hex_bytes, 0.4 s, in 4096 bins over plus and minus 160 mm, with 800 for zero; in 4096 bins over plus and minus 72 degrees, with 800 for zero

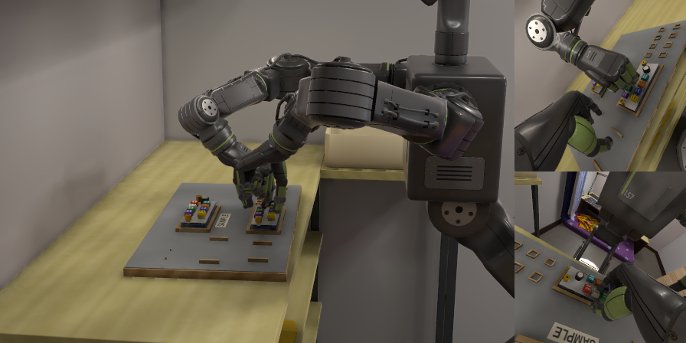R -6 519 1709, 3 99 13, 99 -1 -17, 10, tips 14 30 125, 15 67 125, 7 42 69, -10 41 62, -21 39 57. L 10 480 1573, 0 100 0, 82 0 -58, 30, tips 15 -16 124, 15 -78 125, 6 -44 74, -10 -40 66, -22 -39 59. Base. Camera 581, 0 26 97, 100 0 0

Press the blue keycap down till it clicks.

8097F078A800800800EEF80B7FB7F38077D77F980180680C8007FD80D8008008007FC7FD802800800800B12800800800800800800800800800800800800800800800800800800
